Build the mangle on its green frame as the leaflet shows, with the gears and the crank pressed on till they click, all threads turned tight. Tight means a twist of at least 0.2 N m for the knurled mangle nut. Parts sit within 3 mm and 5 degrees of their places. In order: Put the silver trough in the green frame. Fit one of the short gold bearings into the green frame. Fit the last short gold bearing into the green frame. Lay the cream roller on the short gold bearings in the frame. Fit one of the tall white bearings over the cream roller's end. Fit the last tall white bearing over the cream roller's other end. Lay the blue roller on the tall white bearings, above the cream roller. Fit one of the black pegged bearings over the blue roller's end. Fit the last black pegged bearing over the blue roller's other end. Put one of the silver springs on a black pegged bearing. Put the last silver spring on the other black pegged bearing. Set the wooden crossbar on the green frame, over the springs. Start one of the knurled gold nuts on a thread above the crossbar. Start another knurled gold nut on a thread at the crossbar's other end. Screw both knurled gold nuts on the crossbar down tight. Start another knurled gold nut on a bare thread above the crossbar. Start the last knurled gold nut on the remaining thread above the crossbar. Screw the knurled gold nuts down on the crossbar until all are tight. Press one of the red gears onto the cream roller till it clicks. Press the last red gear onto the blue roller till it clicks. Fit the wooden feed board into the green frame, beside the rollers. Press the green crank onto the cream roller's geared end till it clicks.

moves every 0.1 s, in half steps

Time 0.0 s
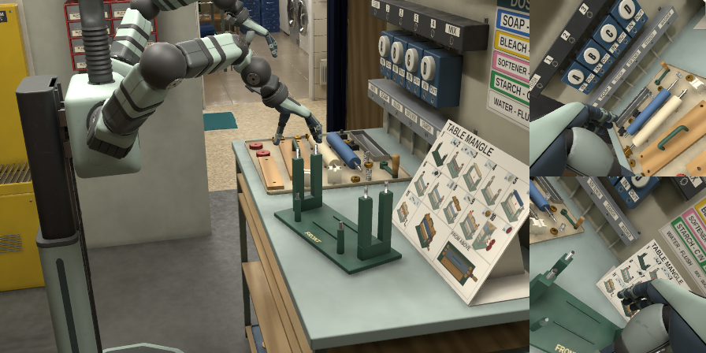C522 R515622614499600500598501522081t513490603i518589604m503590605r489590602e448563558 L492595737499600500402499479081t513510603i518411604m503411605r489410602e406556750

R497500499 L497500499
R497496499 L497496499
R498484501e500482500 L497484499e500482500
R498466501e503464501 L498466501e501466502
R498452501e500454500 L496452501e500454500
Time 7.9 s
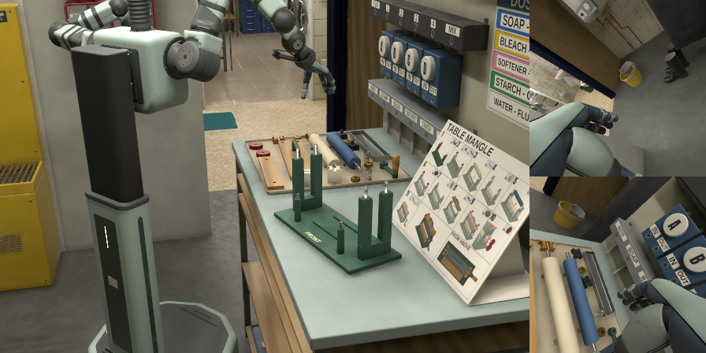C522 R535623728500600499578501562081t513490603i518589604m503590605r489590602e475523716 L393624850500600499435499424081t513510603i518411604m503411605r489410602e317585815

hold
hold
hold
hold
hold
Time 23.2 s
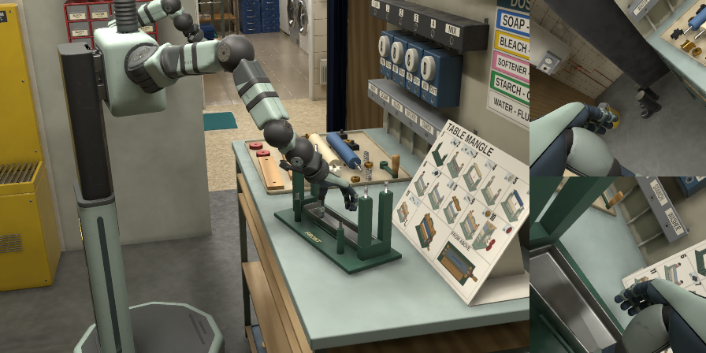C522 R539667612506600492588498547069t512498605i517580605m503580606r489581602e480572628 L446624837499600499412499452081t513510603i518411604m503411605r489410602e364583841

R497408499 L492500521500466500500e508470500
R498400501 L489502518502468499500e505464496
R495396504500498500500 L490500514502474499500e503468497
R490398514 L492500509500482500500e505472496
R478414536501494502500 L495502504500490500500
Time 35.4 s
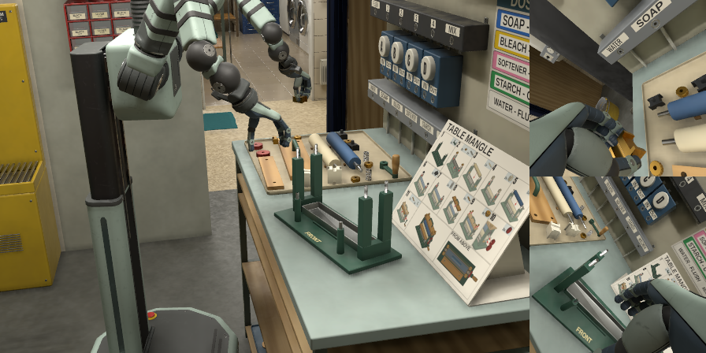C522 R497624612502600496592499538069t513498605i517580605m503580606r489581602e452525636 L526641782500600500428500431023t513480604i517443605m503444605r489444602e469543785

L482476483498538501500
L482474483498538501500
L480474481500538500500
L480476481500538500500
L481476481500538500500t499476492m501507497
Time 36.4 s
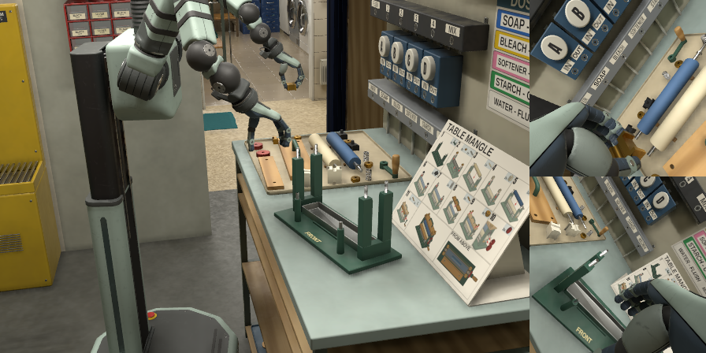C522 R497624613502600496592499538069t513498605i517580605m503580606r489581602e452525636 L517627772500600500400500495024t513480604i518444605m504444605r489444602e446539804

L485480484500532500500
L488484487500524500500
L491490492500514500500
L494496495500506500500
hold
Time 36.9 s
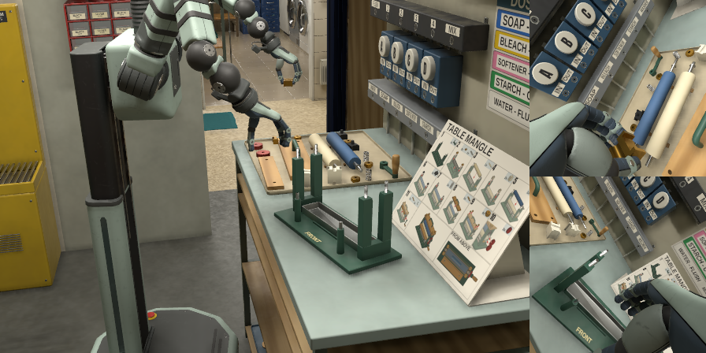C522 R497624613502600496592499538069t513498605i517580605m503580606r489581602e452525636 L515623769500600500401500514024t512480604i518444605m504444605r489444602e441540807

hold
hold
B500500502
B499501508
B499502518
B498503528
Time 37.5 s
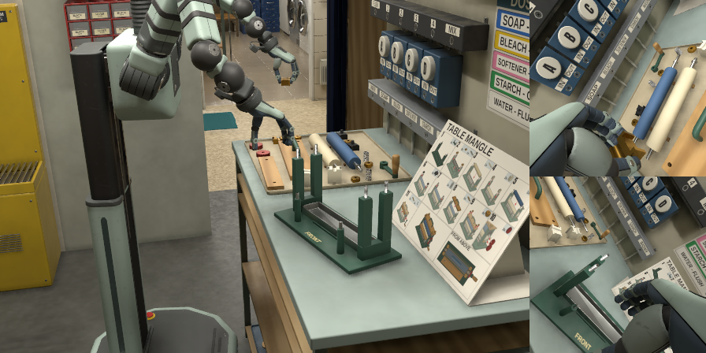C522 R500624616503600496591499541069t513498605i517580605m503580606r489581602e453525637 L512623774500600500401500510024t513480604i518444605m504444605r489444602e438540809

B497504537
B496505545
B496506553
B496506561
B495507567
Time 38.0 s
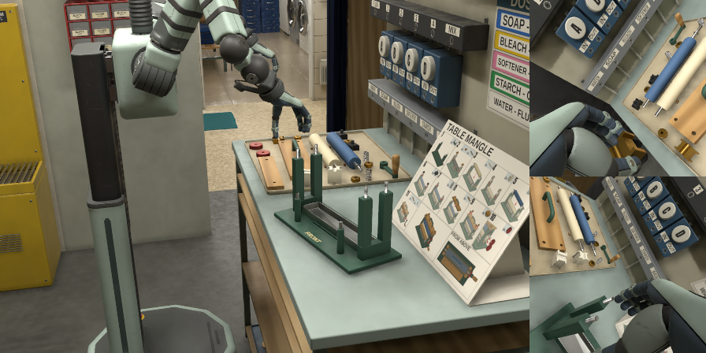C522 R511624637503600496583499556069t513498605i517580605m503580606r489581602e462525650 L497623794500600500400500494024t512480604i518444605m504444605r489444602e416540816

B494508572
Lt501475492 B494508576
B494508579
B493508582
B493509583
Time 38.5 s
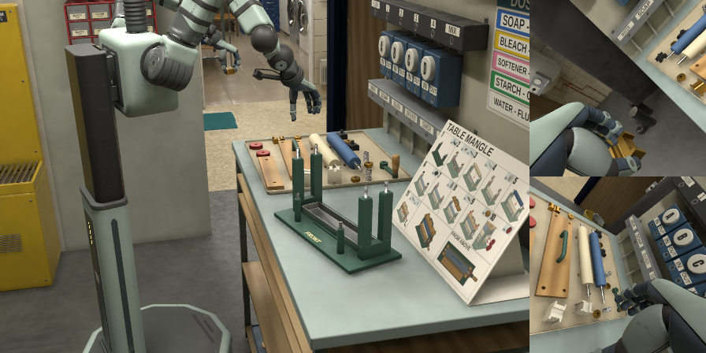C522 R523624680504600497561500579069t513498605i517580605m503580606r489581602e471525674 L460624824500600500407500463024t513480604i518444605m504444605r489444602e380540821

B494509582
B494508581
B494508579
B494508575
B494507570
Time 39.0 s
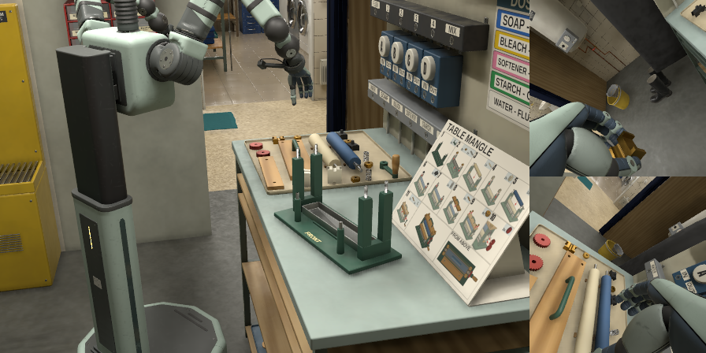C522 R521624720505600499536500593069t513498605i517580605m503580606r489581602e473525701 L419624841500600500422500438024t513480604i518444605m504444605r489444602e343540814

B495507565
B496506558
B496505550
B496505542
B497504534
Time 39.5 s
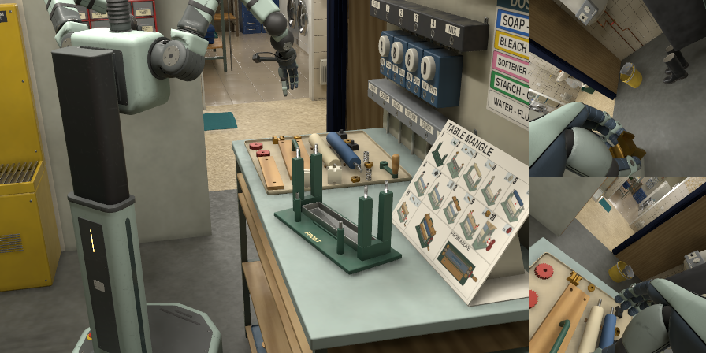C522 R513624746505600500517500599069t513498605i517580605m503580606r489581602e470525719 L390623844500600500435500424024t513480604i518444605m504444605r489444602e319540803

B498503525
B499501515
hold
L501500497
hold
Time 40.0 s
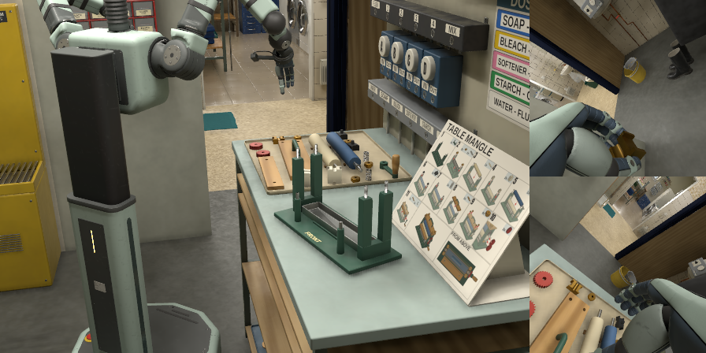C522 R511624750505600500513499599069t513498605i517580605m503580606r489581602e468525723 L384623844500600500438500421024t513480604i518444605m504444605r489444602e314540799

hold
hold
R496516514500498500500t500502500i500498500m500498500r500499500
R496534533501494502500t500505500i500495500m500495500r500495500
R494550554501490502500t500508500i500492500m500492500r500492500
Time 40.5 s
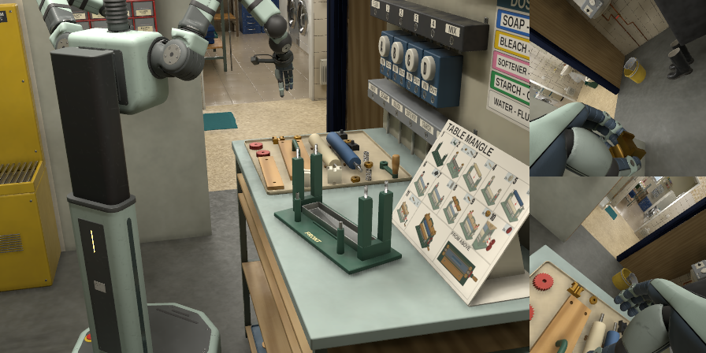C522 R510627754504600500512500599065t513500605i517577605m503578606r489579602e470527725 L384623844500600500438500421024t513480604i518444605m504444605r489444602e314540799

R492560568501488502500t500510500i500490500m500490500r500490500
R490568574501486502500t500511500i500489500m500489500r500489500
R490570574501486502500t500511500i500490500r500489500
R490568574501486502500t500503500i500495500m500495500r500495500 Lt502475491i499513496m499507497
R490568574501486502500t500503500i500497500m500496500r500496500
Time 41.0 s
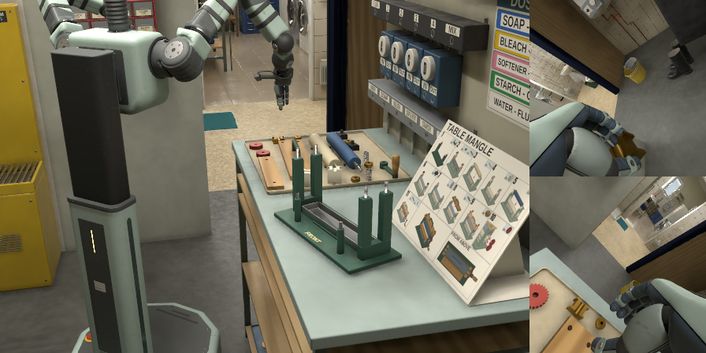C522 R508645773502600500499500600037t513514605i517563605m503565606r489564603e479540739 L384623844500600500438500421024t513480604i517444605m504444605r489444602e314540799

R489566573501488502500t500501500i500498500m500499500
R490562568501488502500t500510498i500493499m500497499
R492550555501490502500t500502500i501500500m500499500
R495536537501494502500i500501500
R497518518
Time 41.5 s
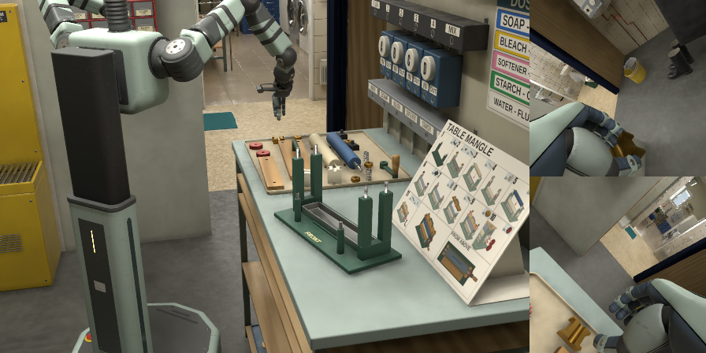C522 R506660790500600500489500599031t513518605i518561605m503562606r489562603e482555749 L384624844500600500438500421023t514480604i517443605m503444605r489444602e314540799

hold
hold
hold
R497518499 Lt500476492r501504499
R493540498
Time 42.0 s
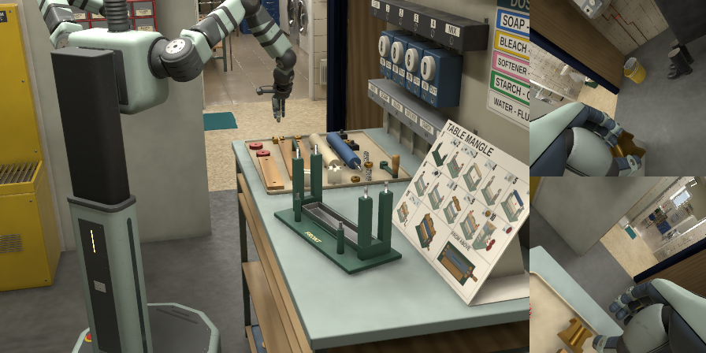C522 R506661791500600500489500599032t513517605i517561605m503562606r489562603e483556749 L384623844500600500438500421023t514480604i517443605m503444605r489445602e314540799

R489560499502500499500
R487570498
R491568497
R495558497
R499542498
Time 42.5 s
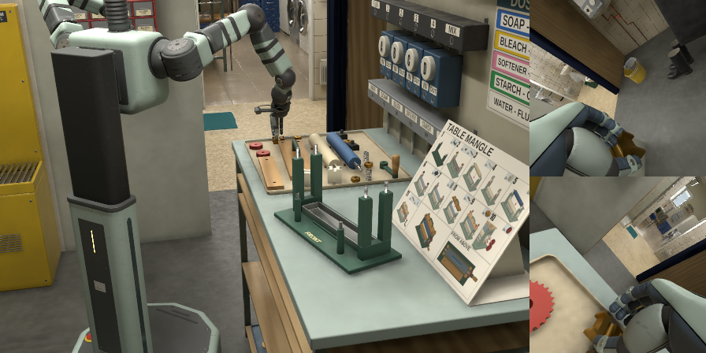C522 R504678791500600500489500599032t513517605i517561605m503562606r489562603e486569753 L384623844500600500438500421023t513480604i517443605m503444605r490445602e314540799

R499528498
R499514498 Lt499475492i501514496
hold
Ri501502501
hold
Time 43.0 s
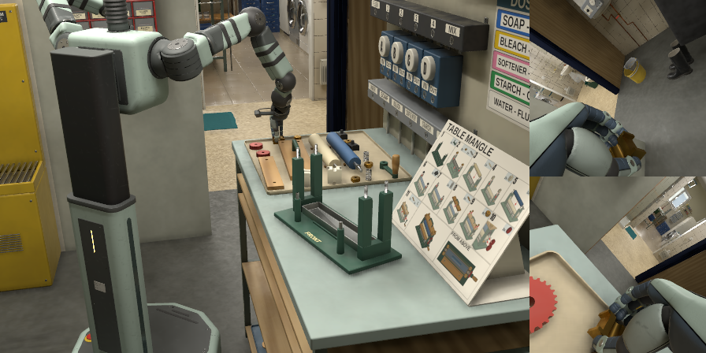C522 R504680791500600502489498599032t513516605i517560605m503561605r489562603e487572753 L384623844500600500438500421024t512480604i518444605m503444605r490444602e314540799

Rt500501500i501500501m500498500r500497500
Ri500497501m500495500r500494500
Ri500496500m500495500
Ri500495500m500494500r500494500
Ri500494500m500494500r500494500
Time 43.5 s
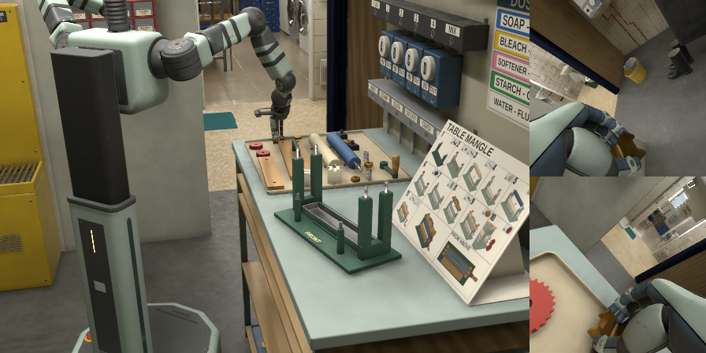C522 R504679792500600502489498599028t513516605i518558605m503556606r489556603e487572753 L384624844500600500438500421024t512480605i518444605m503444605r490444602e314540799

Rm500494500r500494500
Ri500494500m500500499r500499499
Ri500492499
Ri500492499
Ri500491499
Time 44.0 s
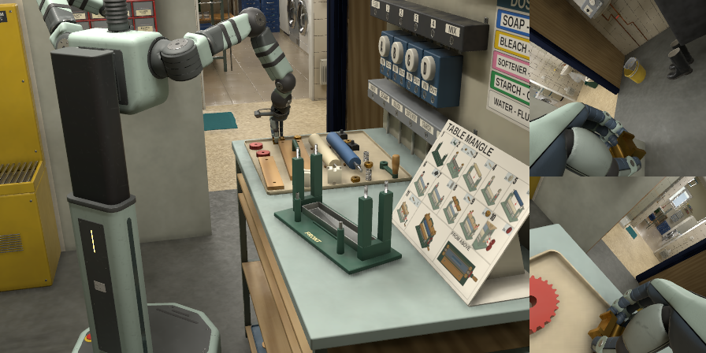C522 R504681791500600501489499599027t513515605i518553606m503555605r489554602e487572753 L384624844500600500438500421024t512480605i518444605m503444605r490444602e314540799

Rt500513497i500495498m501497499
Rt501523494i500490496m501495498r501498500
R501498497t502530491i499485494m501493498r501497499
R499484498m500493498
R500464500i499484494r500496499
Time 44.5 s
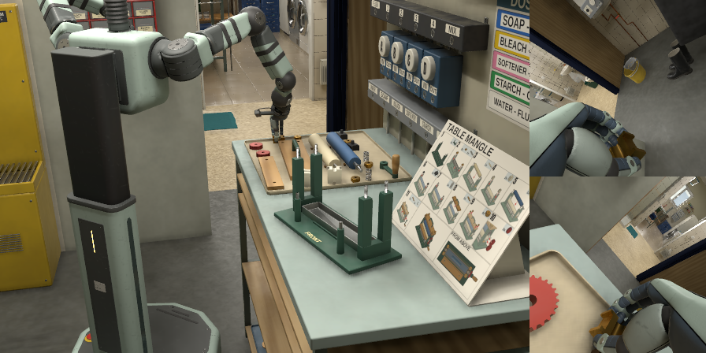C522 R504680791500600500489500599024t514518605i517554606m504554605r490554602e487571753 L384623844500600500438500421024t512480605i518444605m503444605r490444602e314540799

R499438498
R497418497500498500500
R496406493500490500500
R494402487500482500500e471430482
R492412481500474500500e477442480
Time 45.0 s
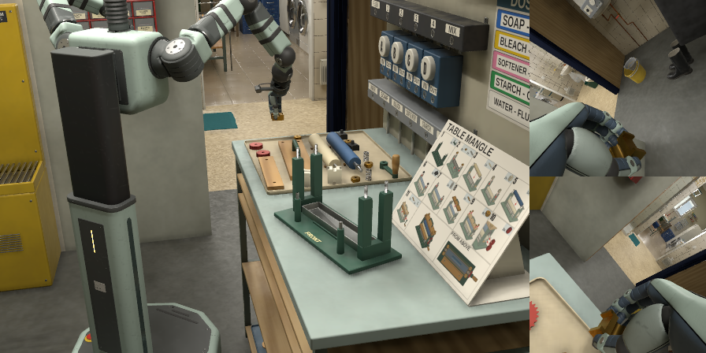C522 R503656789500600501480499598023t514518605i518554606m503554605r489553602e481554749 L384623844500600500438500421024t512480605i518444605m503444605r490444602e314540799

R489426478499468498500e487456477
R488434476500464500500
R488436474498464501500
R490436474498464501500 Lt501474491i499513496m501507497
R488436474500464500500
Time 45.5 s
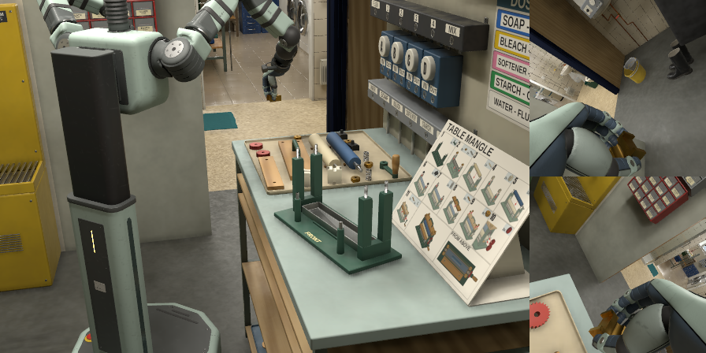C522 R500638783500600500450500586023t514518605i518554606m503554605r489553602e478543743 L384623844500600500438500421024t512480604i518444605m503444605r490444602e314540799

R488436476500466500500
R489440478499468498500
R490454482498474501500
R494468487498480501500
R498484492500490500500
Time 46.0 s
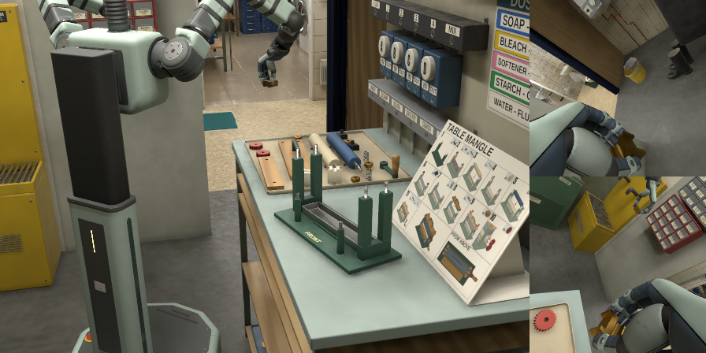C522 R498625779501600500431501572023t514518605i518554606m503554605r489553602e476537737 L384623844500600500438500421024t512480604i518444605m503444605r490444602e314540799

hold
Rt502527491m500492497r501496499
hold
hold
B498497498
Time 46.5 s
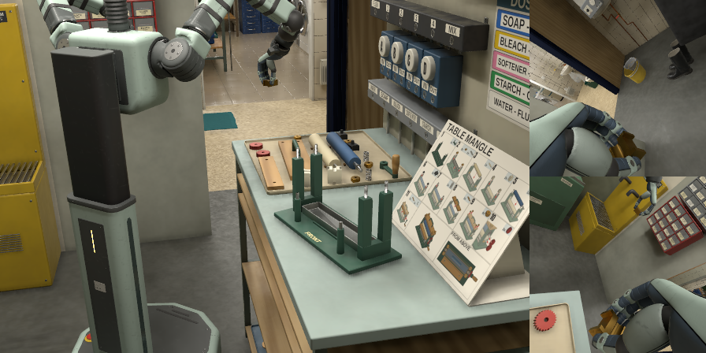C522 R498625779501600500430501572023t514518605i518554606m503553605r490553602e476537737 L384624844500600500438500421024t512480604i518444605m503444605r490444602e314540799

B494491494
B489483490
B484477486
B480471482
B476465478
